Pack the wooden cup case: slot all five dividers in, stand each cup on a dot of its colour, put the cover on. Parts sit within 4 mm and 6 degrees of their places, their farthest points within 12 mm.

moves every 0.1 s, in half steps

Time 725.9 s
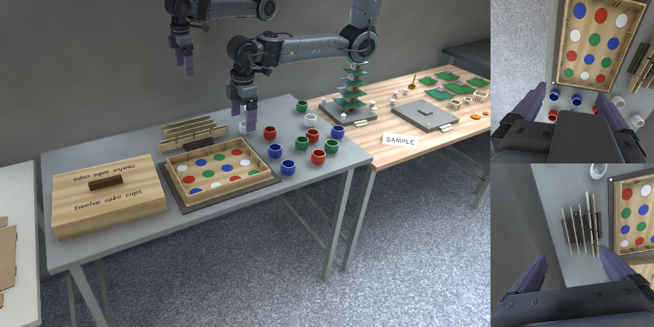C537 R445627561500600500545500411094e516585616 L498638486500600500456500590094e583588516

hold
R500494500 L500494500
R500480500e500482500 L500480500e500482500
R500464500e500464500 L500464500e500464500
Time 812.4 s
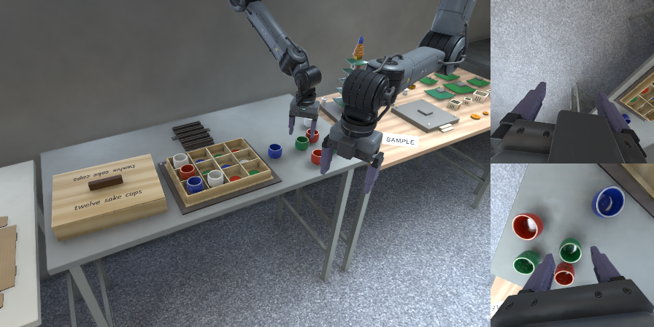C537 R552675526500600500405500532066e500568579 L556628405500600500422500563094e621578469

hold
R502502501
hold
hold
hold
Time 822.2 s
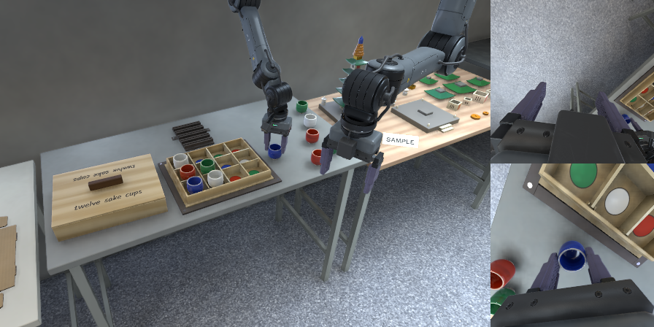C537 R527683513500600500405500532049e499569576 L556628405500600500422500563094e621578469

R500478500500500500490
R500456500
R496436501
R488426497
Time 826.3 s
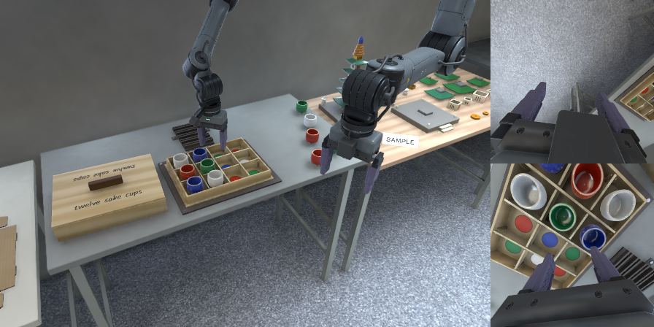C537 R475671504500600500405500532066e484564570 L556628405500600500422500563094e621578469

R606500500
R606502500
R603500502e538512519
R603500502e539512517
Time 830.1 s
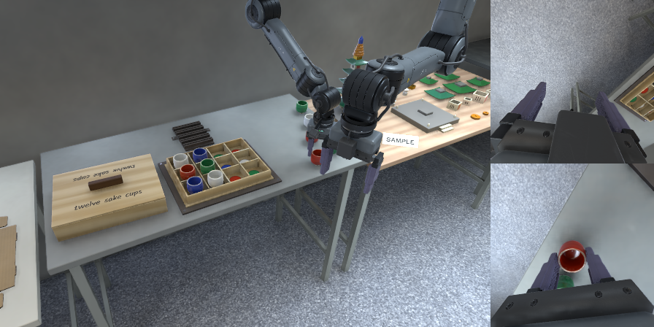C537 R564683504501600500405500532049e515576560 L556628405500600500422500563094e621578469

R500488500500500500490
R500468500
R496444499
R490424497
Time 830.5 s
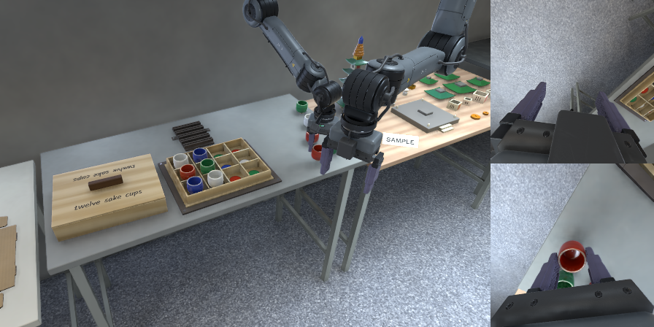C537 R564676504501600500405501532049e512576563 L556628405500600500422500563094e621578469

R466428488e478488535
R430454474e484490535
R406480465e492492527
R396494463e497494518
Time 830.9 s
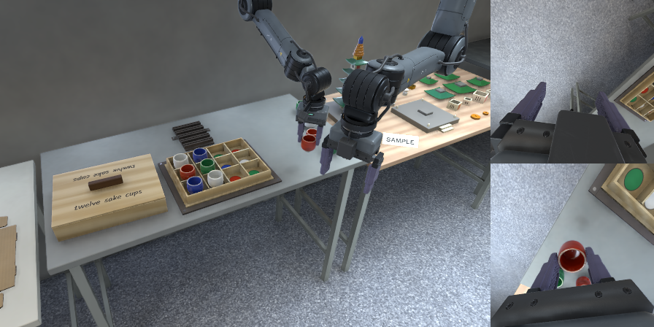C537 R551665500501600500405500532049e508573570 L556628405500600500422500563094e621578469

R398498463e500498508
R398500465499500502500e500502500
R398500465e503502490
R398500463e501504482
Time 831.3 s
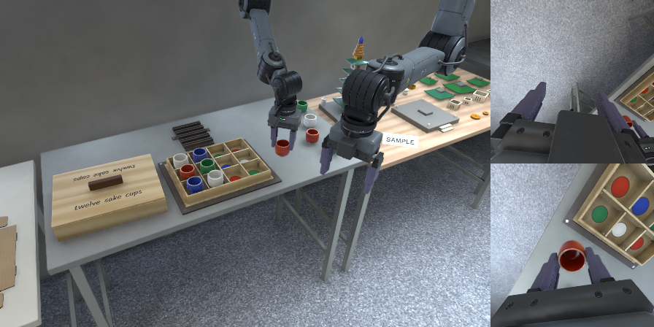C537 R528665492500600500405500532049e509573571 L556628405500600500422500563094e621578469

R399500461
R398500463
R398502463
R398506463
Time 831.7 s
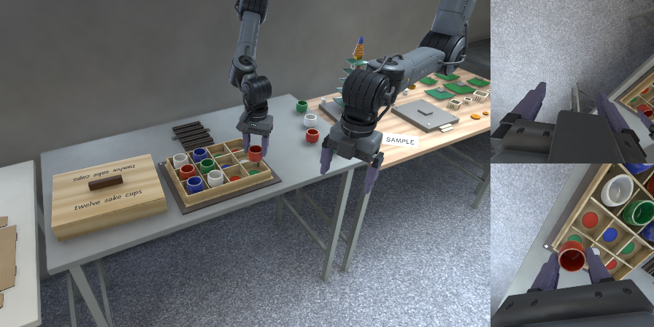C537 R505666484500600500405500532049e506574563 L556628405500600500422500563094e621578469

R417516469
R445530481e481498464
R473530492
R490514497
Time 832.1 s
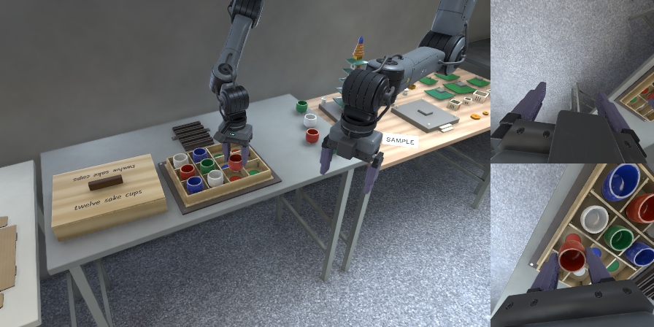C537 R492671480500600500405500532049e501574555 L556628405500600500422500563094e621578469

R496502499
hold
hold
R500528500
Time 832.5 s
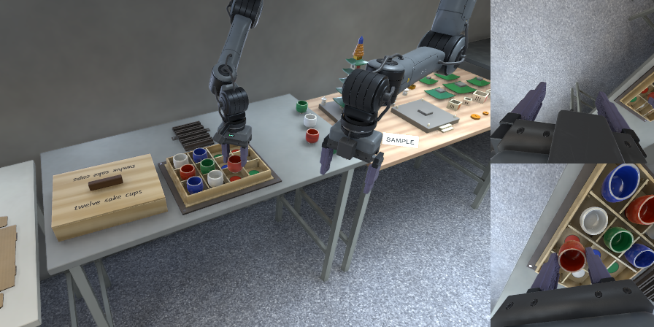C537 R492672479500600500405500532049e501574555 L556628405500600500422500563094e621578469

R498554499
R498546499
R498526499
R500512500
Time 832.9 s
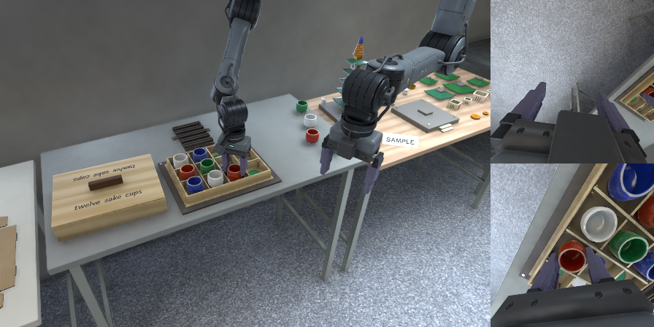C537 R492681480500600500405500532049e500574550 L556628405500600500422500563094e621578469

hold
hold
R502500501500500500517
hold
R500500500
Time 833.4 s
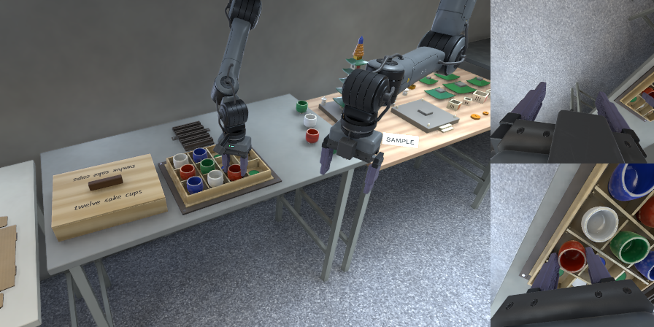C537 R492681479500600500405500532049e500574550 L556628405500600500422500563094e621578469

hold
hold
hold
hold
hold
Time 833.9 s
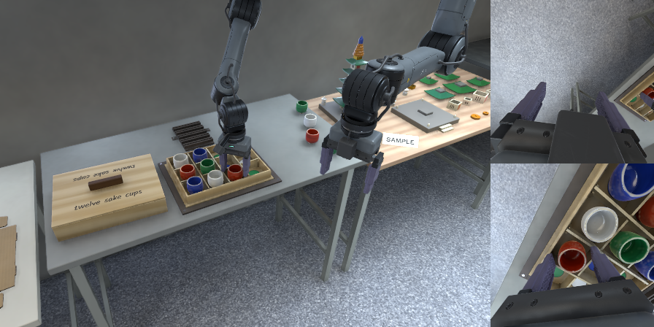C537 R492681479500600500405500532066e500574550 L556628405500600500422500563094e621578469

R500490500
R500472500
R514460510
R540458528e522504554
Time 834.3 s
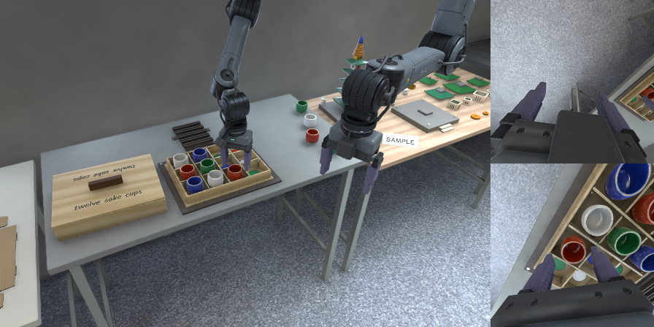C537 R494674481500600500405500532066e500574554 L556628405500600500422500563094e621578469

R566470545
R584488557
R587498560
R589500562e515490558
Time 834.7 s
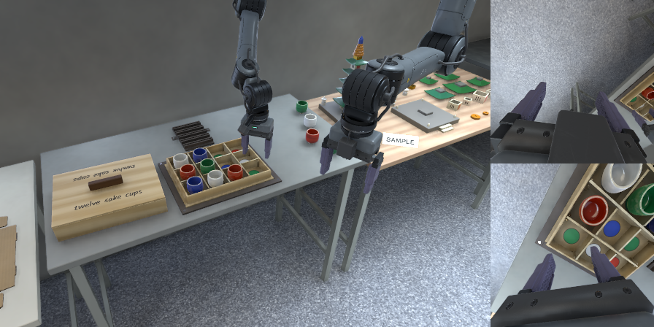C537 R512671493500600500405500532066e505573568 L556628405500600500422500563094e621578469

R589500562e512488553
R589502560e504488545
R585502559e498488537
R587500560
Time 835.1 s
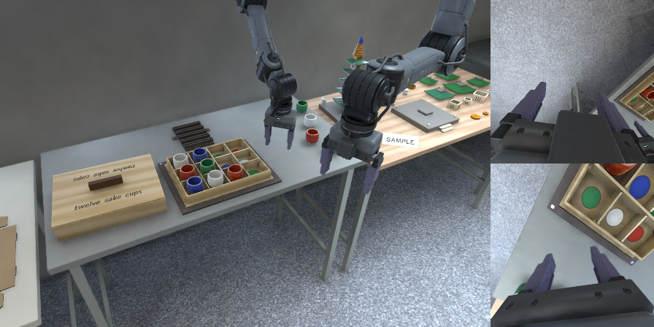C537 R531671506500600500405500532066e506570578 L556628405500600500422500563094e621578469

R589500560
R587500560
R585500559
R587500560e509500505
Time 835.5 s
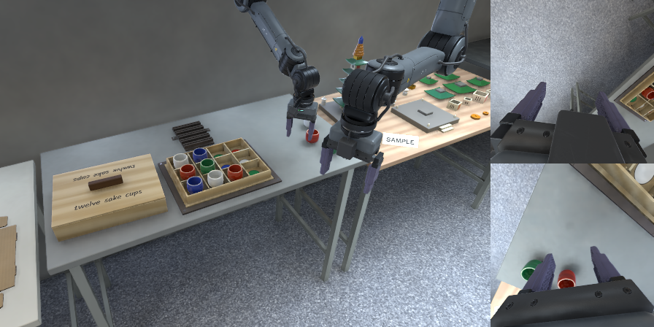C537 R551671519500600500405500532066e504569581 L556628405500600500422500563094e621578469

R590500558
R589500560
R585502559
R585500559
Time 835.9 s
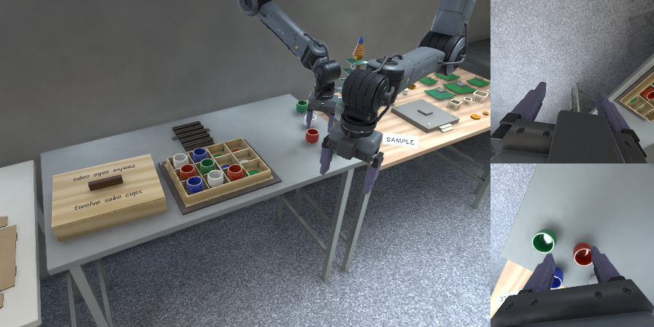C537 R570671532500600500405500532066e508570579 L556628405500600500422500563094e621578469

R590500558e544512491
R587504560
R575512552
R552522535
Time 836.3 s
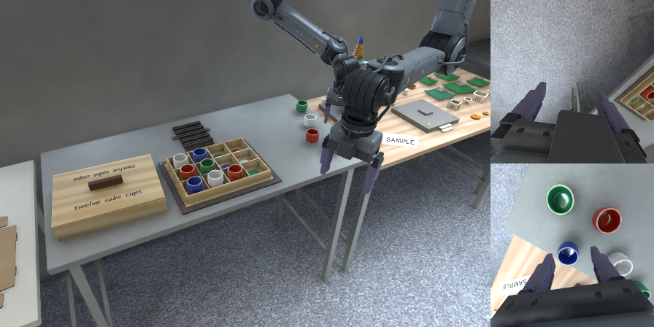C537 R588673544500600500405500532066e518573577 L556628405500600500422500563094e621578469

R531520521
R512510510
hold
hold
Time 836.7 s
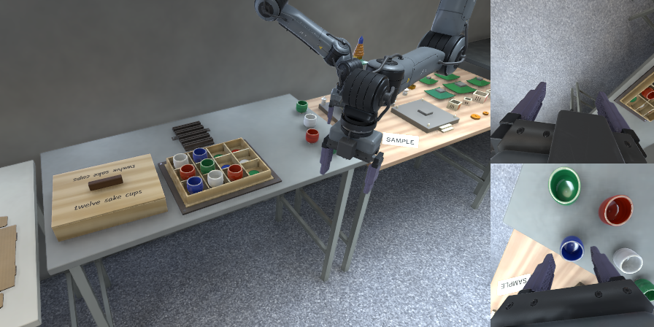C537 R590675546500600500405500532066e523573577 L556628405500600500422500563094e621578469

hold
R499516498
R499532498
R499536498
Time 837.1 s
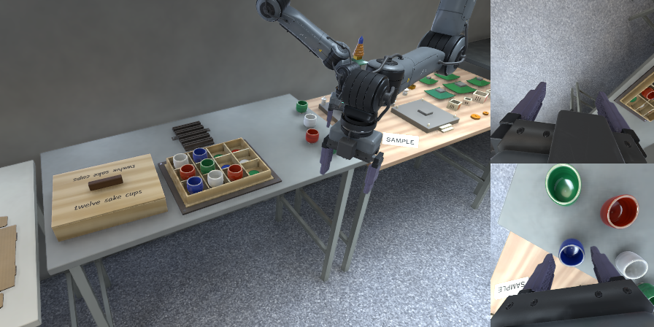C537 R590680545500600500405500532066e524574576 L556628405500600500422500563094e621578469

R500530500
R500518500
hold
hold
hold
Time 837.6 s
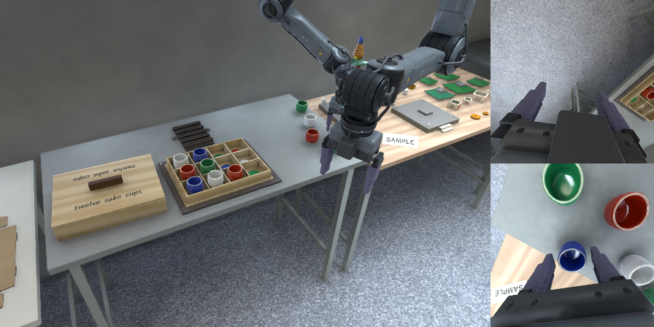C537 R590683545500600500405500532066e526574575 L556628405500600500422500563094e621578469

R498500499500500500460
R500500500500500500460
R500500500500500500460
hold
R500500500500500500460
R500500500500500500460
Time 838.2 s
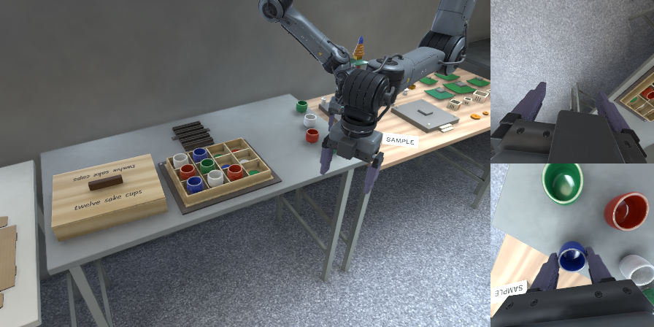C537 R590683545500600500405500532050e526574575 L556628405500600500422500563094e621578469

R500500500500500500490
R500500500500500500490
R500488500500500500490
R500468500
R498444499
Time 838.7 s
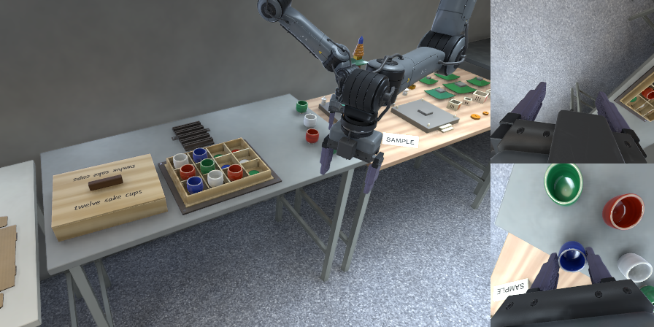C537 R590680545500600500405500532050e524574576 L556628405500600500422500563094e621578469

R492424498
R473430486e452492509
R440454471
R416478460
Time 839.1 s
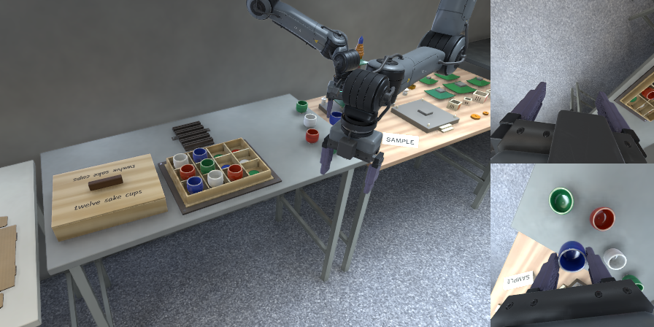C537 R584666542500600500405500532050e514572578 L556628405500600500422500563094e621578469

R405492453
R407498455
R407500455
R407500455e477478531
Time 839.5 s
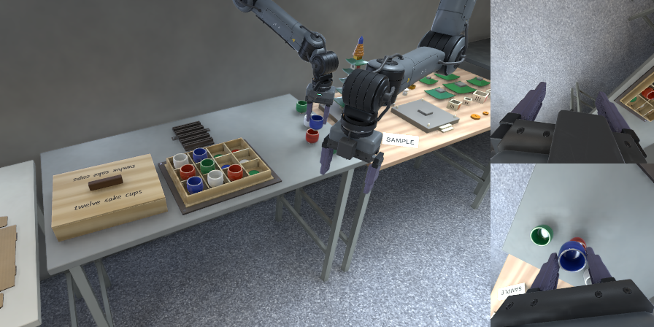C537 R563665532500600500405500532050e502567583 L556628405500600500422500563094e621578469

R407500453
R408500456
R407500455
R409500454
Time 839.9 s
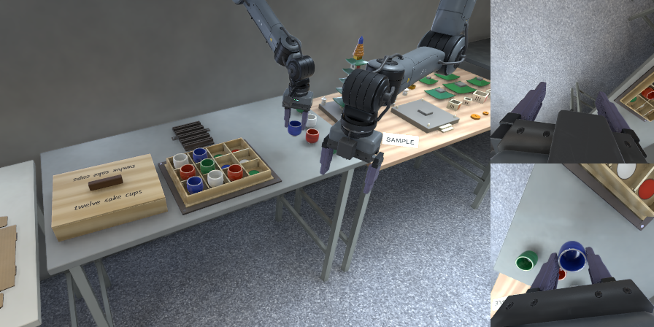C537 R542665523500600500405500532050e500564588 L556628405500600500422500563094e621578469

R407500453e509502505
R407500455e513508497
R408500456e510512486
R407500455
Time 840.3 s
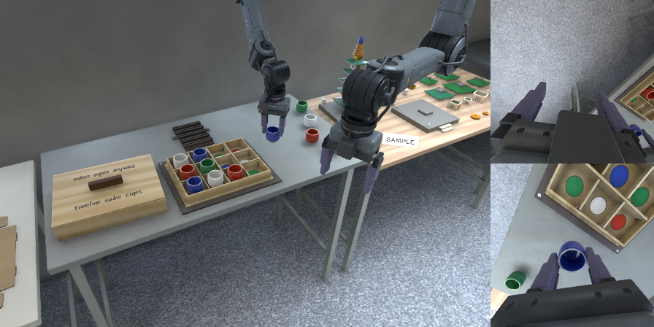C537 R522665513500600500405500532050e502565587 L556628405500600500422500563094e621578469

R407498453
R407498455
R407500455
R407502455e487514449
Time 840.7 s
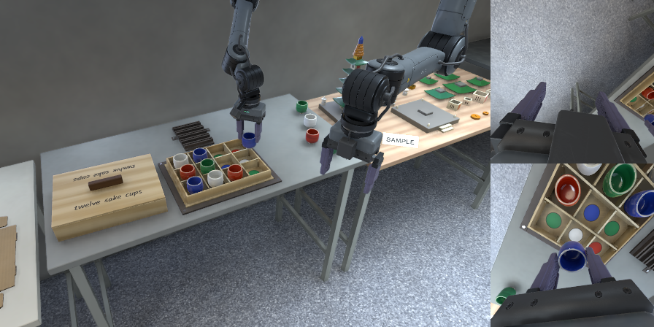C537 R501665503500600500405500532050e500568579 L556628405500600500422500563094e621578469

R409506454e485512444
R427518463e479508448
R453532476e480504459
R476530489
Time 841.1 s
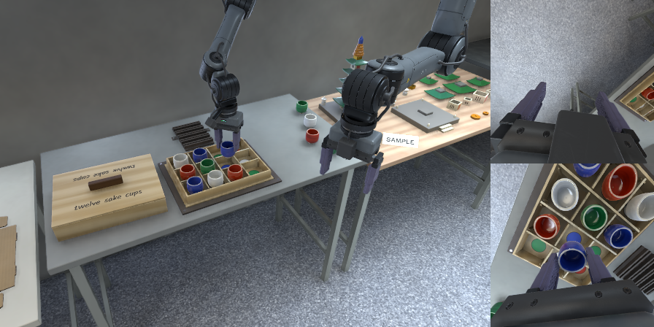C537 R485669495500600500405500532050e496570568 L556628405500600500422500563094e621578469

hold
R498502499
hold
hold
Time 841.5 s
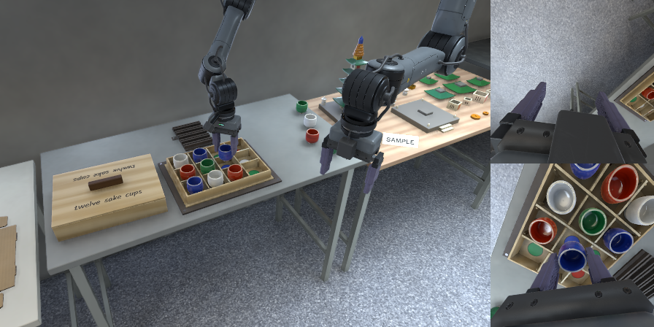C537 R484671495500600500405500532050e495570567 L556628405500600500422500563094e621578469

R502514501
R502528501
R502534501
R500532500
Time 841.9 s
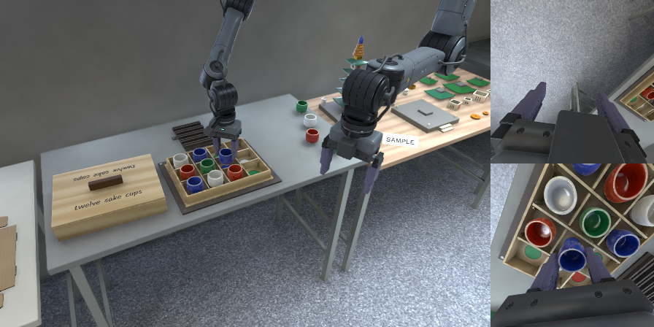C537 R484676495500600500405500532050e495570565 L556628405500600500422500563094e621578469

R499528502
R500520500
R500510500
hold
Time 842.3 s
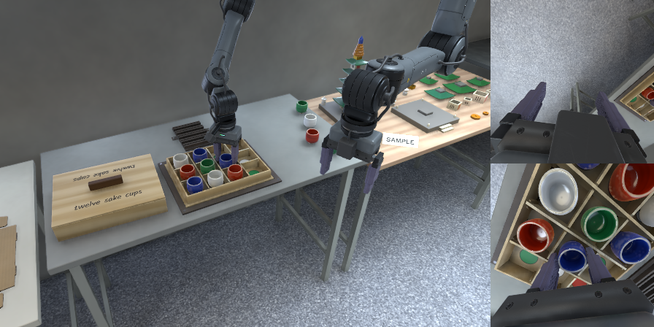C537 R484681495500600500405500532050e495571562 L556628405500600500422500563094e621578469

hold
R500502500500500500516
hold
hold
hold
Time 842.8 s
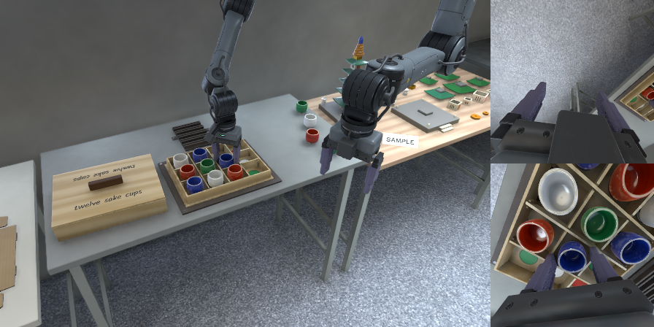C537 R484681495500600500405500532066e495571562 L556628405500600500422500563094e621578469

R500500500
hold
R499496502
R500480500
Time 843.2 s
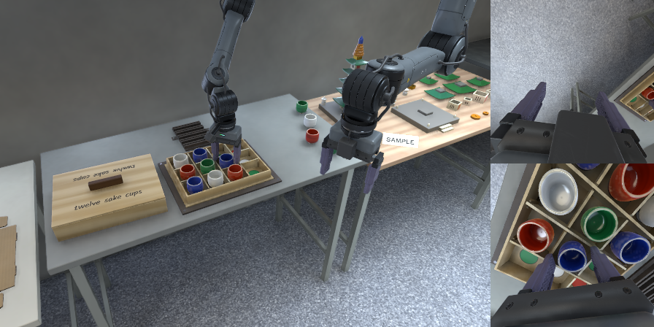C537 R484680495500600500405500532066e495571562 L556628405500600500422500563094e621578469

R506464502
R533458509e517500536
R566462518
R592478526
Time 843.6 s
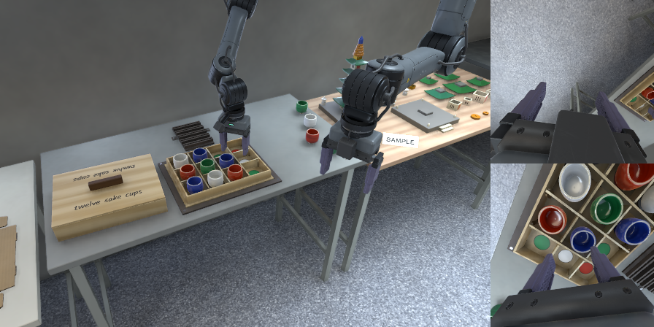C537 R494672498500600500405500532066e498570570 L556628405500600500422500563094e621578469

R602492528
R606500530
R606500530e525498530
R607500528e523498523
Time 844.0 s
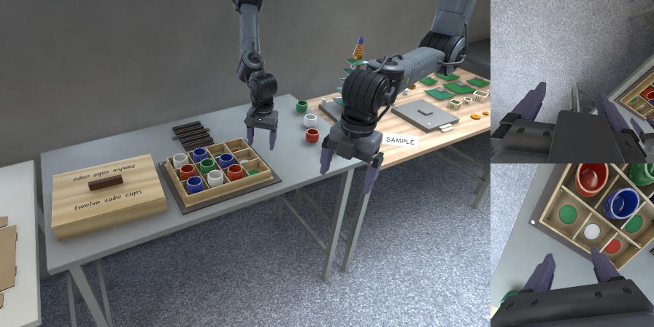C537 R517671504500600500405500532066e503570578 L556628405500600500422500563094e621578469

R608500528e515498514
R606500530e510500507
R604502529
R605500527
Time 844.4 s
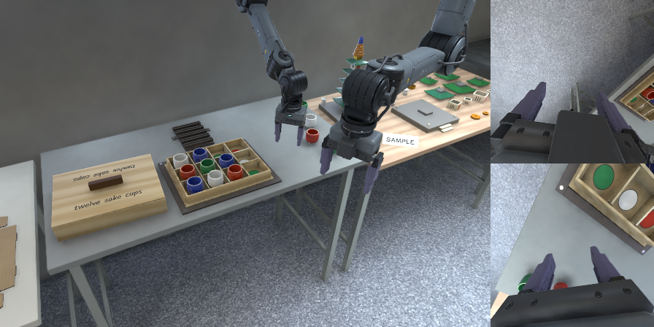C537 R541671510500600500405500532066e506570579 L556628405500600500422500563094e621578469

R605500527
R606500530
R606500530
R606502530e536516475
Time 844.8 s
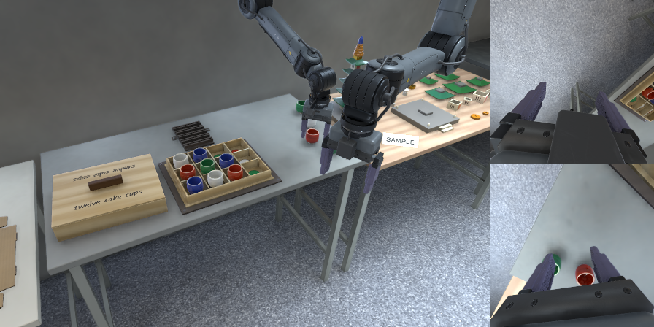C537 R564671516500600500405500532066e509572575 L556628405500600500422500563094e621578469

R600506528
R581516523
R550524514
R523518506
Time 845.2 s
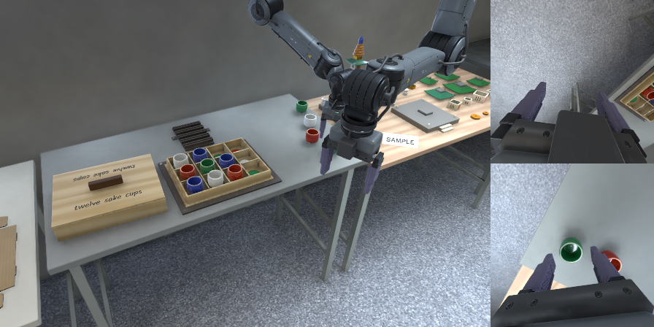C537 R579675520500600500405500532066e517575569 L556628405500600500422500563094e621578469

R508506502
hold
hold
R499516502
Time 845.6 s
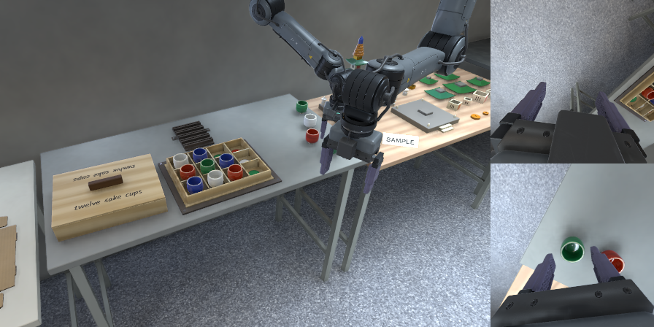C537 R579676520500600500405500532066e518575569 L556628405500600500422500563094e621578469

R499532502
R500534500
R500530500
R500518500
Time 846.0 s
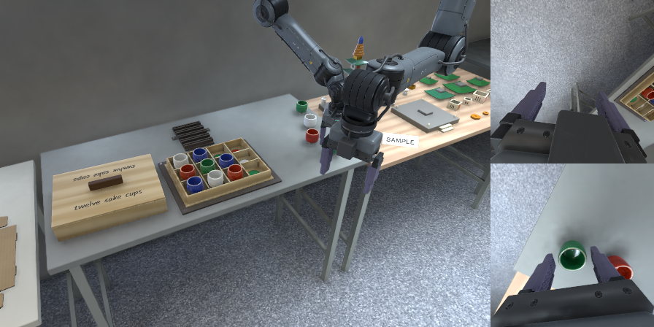C537 R579683520500600500405500532066e522576567 L556628405500600500422500563094e621578469

hold
R500500500
hold
R500500500500498500460
R500500500500498500460
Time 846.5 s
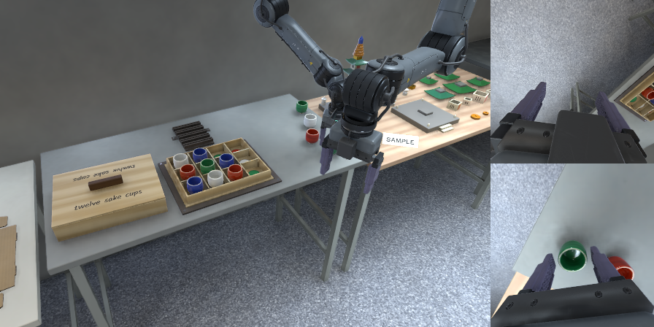C537 R579683520500600500405500531066e522576566 L556628405500600500422500563094e621578469

R500500500500500500460
hold
R500500500500500500460
R500500500500500500460
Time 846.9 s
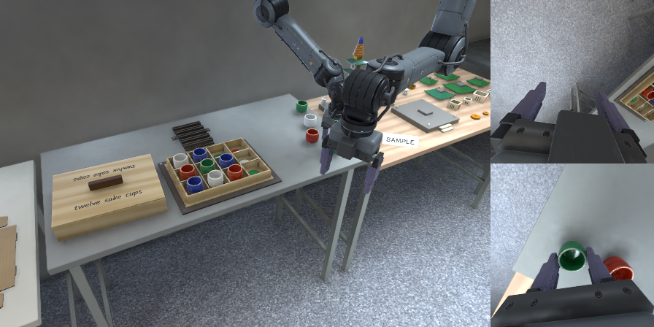C537 R579683520500600500405500531050e522576566 L556628405500600500422500563094e621578469

R500496500500500500490
R500478500500500500490
R500456500500500500490
R496434499
